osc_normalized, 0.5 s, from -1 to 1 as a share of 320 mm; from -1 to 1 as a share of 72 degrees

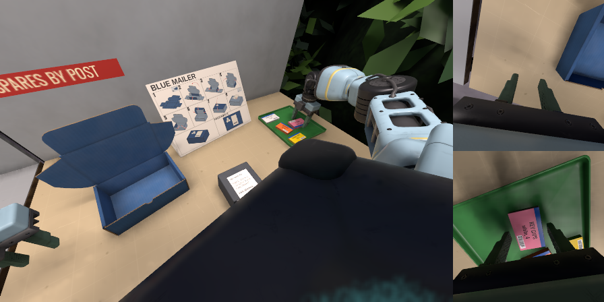R 401 -753 29, 1 0 -100, -96 28 -1, 70. L 450 218 132, -1 1 -100, 0 -100 -1, 40. Base. Head -40 48. Camera 151 -51 508, 51 -43 -74, -64 -77 0

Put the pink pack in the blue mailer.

[0.000, 0.000, -0.043, 0.000, 0.000, 0.000, -0.27, 0.000, 0.000, 0.000, 0.000, 0.000, 0.000, 0.27, 0.000, 0.000, 0.000, 0.000, 0.000]
